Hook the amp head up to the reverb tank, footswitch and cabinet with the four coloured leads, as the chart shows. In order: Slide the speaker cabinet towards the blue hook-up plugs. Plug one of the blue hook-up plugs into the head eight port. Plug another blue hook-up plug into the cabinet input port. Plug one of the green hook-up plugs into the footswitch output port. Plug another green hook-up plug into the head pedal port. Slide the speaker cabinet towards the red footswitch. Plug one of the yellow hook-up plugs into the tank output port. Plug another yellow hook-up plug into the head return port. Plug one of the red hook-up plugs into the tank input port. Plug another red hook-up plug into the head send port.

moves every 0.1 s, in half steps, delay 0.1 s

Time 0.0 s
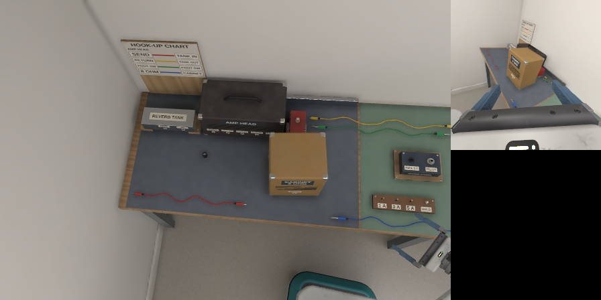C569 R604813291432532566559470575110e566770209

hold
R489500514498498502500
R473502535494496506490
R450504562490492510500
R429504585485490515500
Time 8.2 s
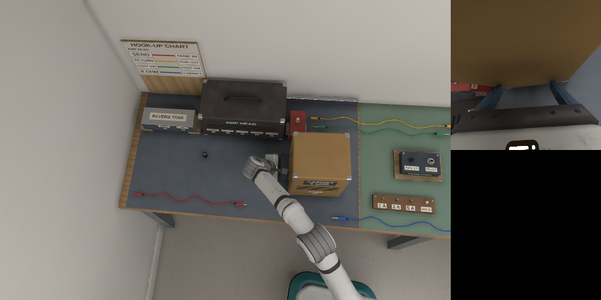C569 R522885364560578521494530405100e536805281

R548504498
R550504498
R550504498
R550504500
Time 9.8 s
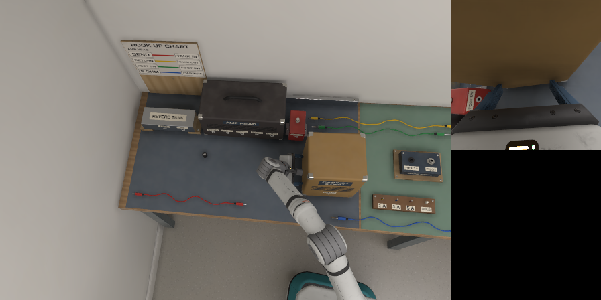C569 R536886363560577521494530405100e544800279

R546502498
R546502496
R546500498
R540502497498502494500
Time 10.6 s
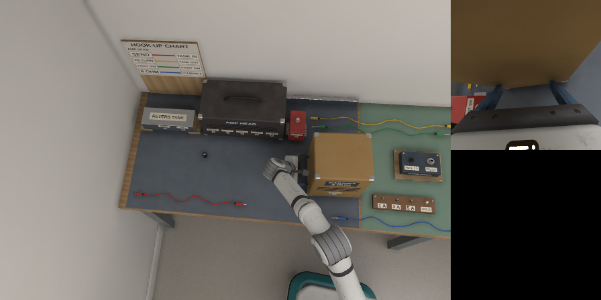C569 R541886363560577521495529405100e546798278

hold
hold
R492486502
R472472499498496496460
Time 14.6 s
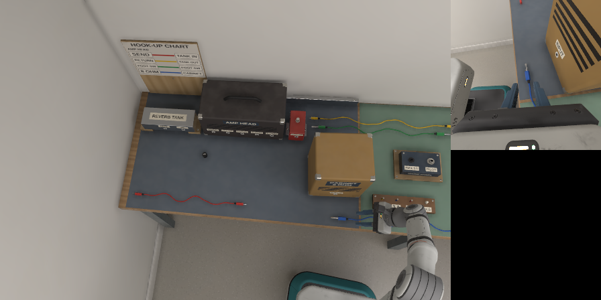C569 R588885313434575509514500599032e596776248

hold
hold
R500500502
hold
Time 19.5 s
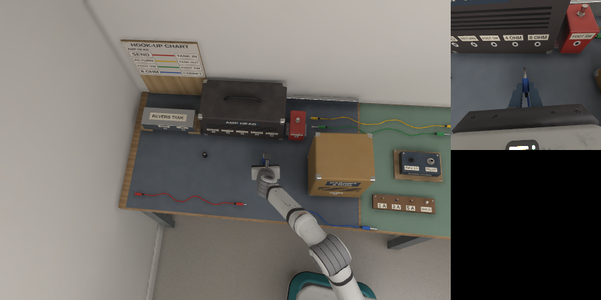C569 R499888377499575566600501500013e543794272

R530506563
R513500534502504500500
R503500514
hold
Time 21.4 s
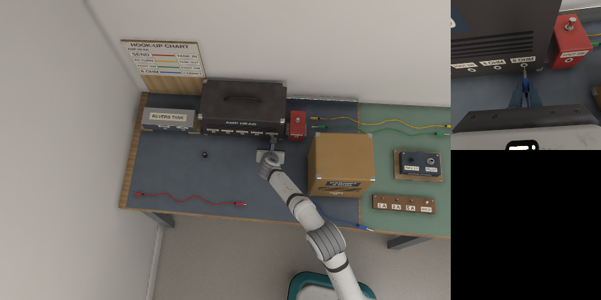C569 R505890392506575566599500490013e543803282

R502500512
R502498512
R501498514
R504500512
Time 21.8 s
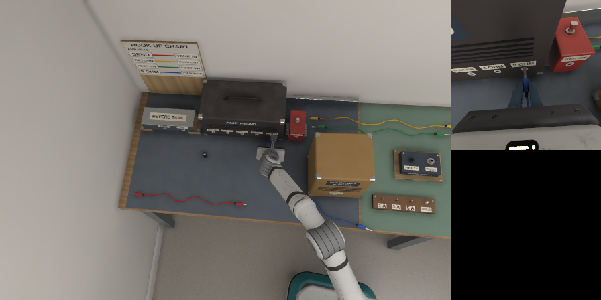C569 R506890395506575565600500490013e543804283

R504500512
R504500512
R503500516
R503500516
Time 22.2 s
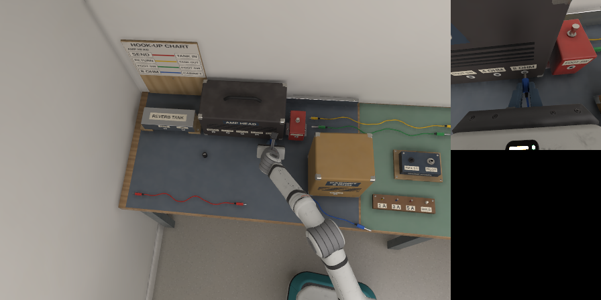C569 R506890397506575565600500490013e543806285

R503500516
R503500516
R505500520
R505500522
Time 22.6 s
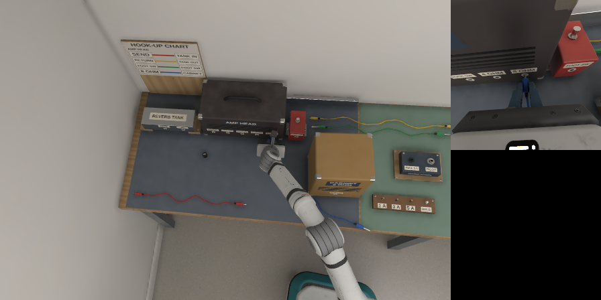C569 R506890398506576565600500490013e543807286

R505500526
R505500528
R505500526
R505500524
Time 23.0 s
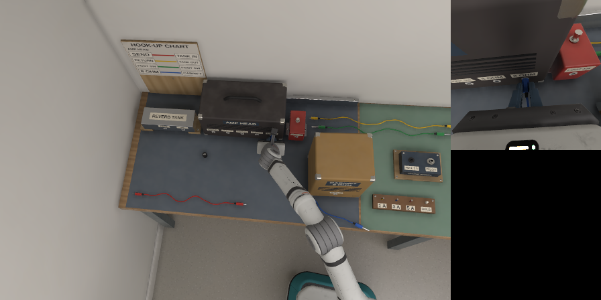C569 R506890401506576565599500490014e543809287

R507500526
R502502502502500500500
hold
hold
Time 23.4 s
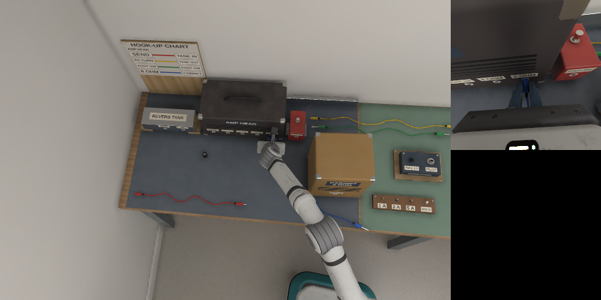C569 R506890401506576564600501490013e543809288

hold
hold
hold
R502498498502500498500
R502498496
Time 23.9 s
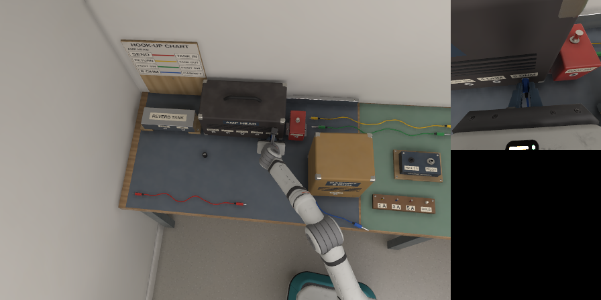C569 R506890401506576565600500490013e543809287

hold
hold
R500498498500500500500
hold
hold
hold
R500498500
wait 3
R500498500500500500518
hold
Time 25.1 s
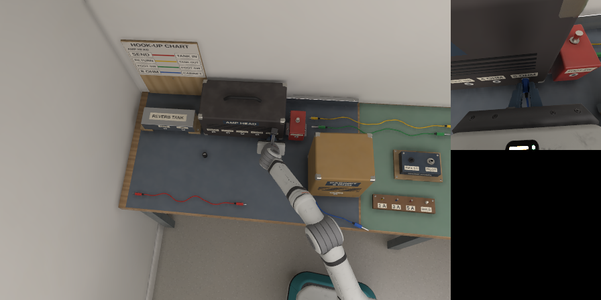C569 R506890401506576565600500490013e543809287

hold
hold
R500500498
R499488486
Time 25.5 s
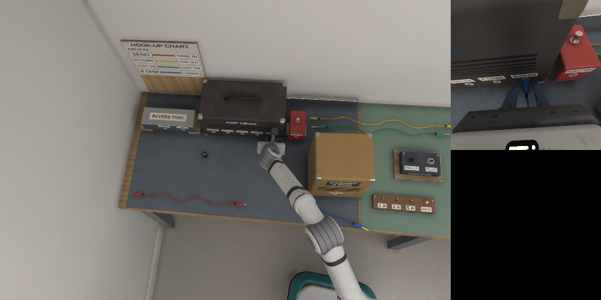C569 R506890401506576565600500490031e543809287

R497466466502502500500
R500432444500506500500
R509404428500514500500
R519386423498522502500
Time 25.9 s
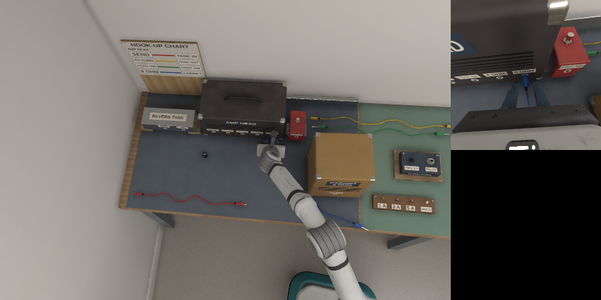C569 R506884395507575566599500489031e544803282

R529382421498528502500
R535382419496530504500
R541384419498532504500
R547384418498534504500
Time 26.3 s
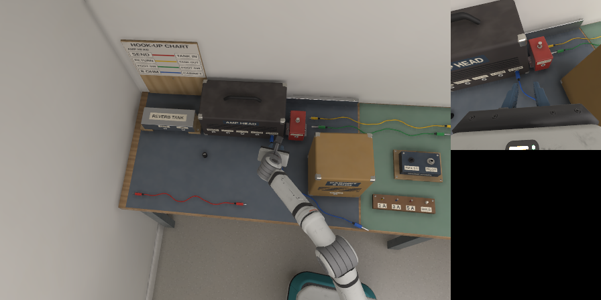C569 R511861380517576563596501472031e548789267

R551388416498536504500
R557394414496538504500
R567402410496540504500
R579414409496542504500
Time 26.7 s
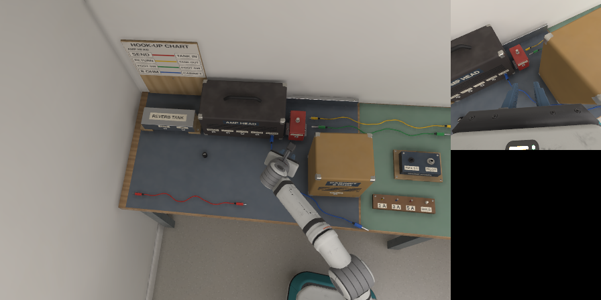C569 R521839363529577557587504451031e555779253

R592426405496544502500
R604446406496544502500
R614468406494546502500
R621492408492548502500
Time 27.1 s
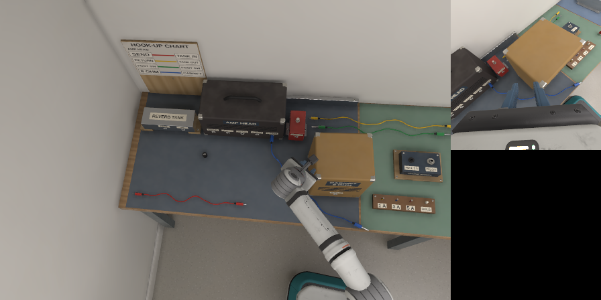C569 R538824345542579545569504428031e564773240

R625510413492548502500
R625526419492546502500
R627540425492546502500
R625552433492546500500
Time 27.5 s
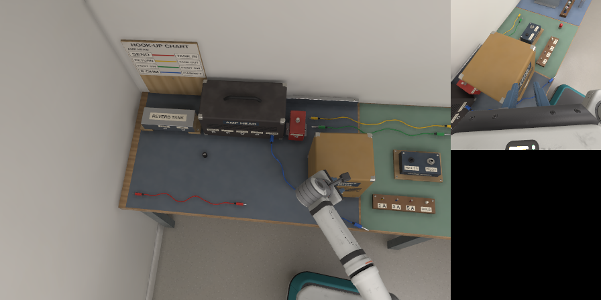C569 R563825328552581527544502410031e573770229

R624564441494544500500
R622570446494542500500
R620574448496542500500
R616578452496540500500
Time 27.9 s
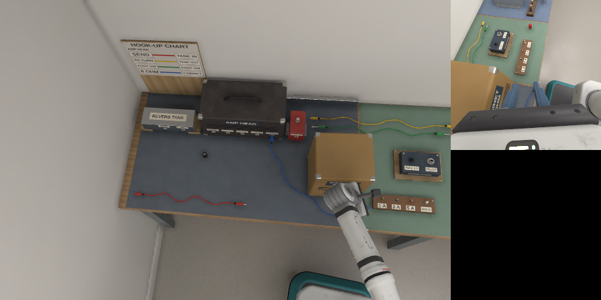C569 R587836316557582507515498401031e577769223

R616582454496540500500
R616586456498538502500
R614588460498538502500
R610584460500536500500
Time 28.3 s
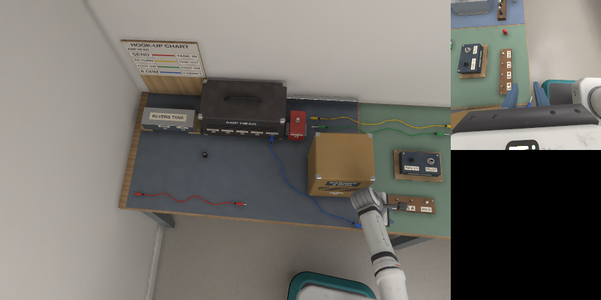C569 R610852307556582490488496401031e579770226

R603582464498534500500
R587570469500528500500
R567552476500520500500
R539532485500512500500
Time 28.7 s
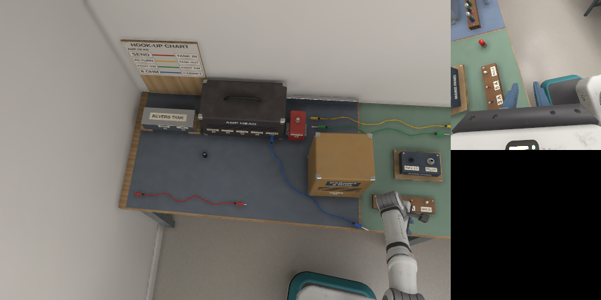C569 R630868300551583477466495406031e583771235

R516516493500506500500
R504504500
hold
hold
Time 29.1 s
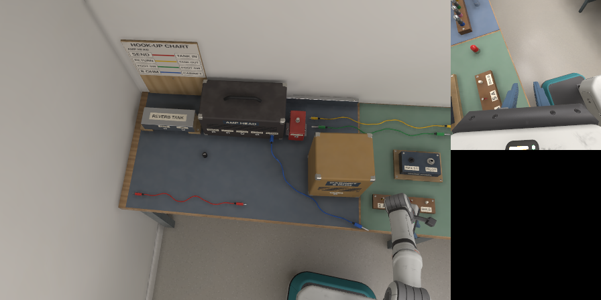C569 R635872298550583475461495408031e585772238

hold
hold
hold
R498500500
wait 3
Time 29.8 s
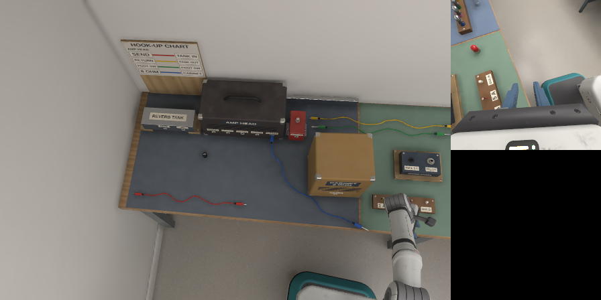C569 R635872298550583475461496408031e585772238

B500500501
B499500506
B497500516
B494500531
B492500547
R498500502 B490500561
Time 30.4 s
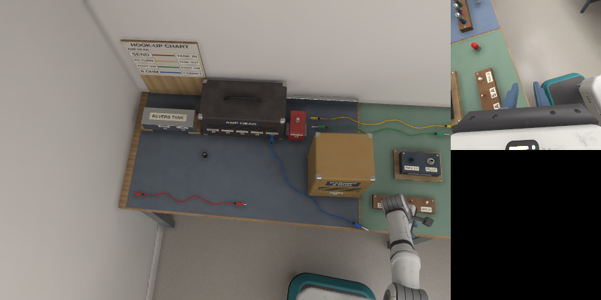C569 R632872298551583476464496407031e585772237

B488500575
B486500587
R498500498500498500500 B485501598
R498500500 B484501608
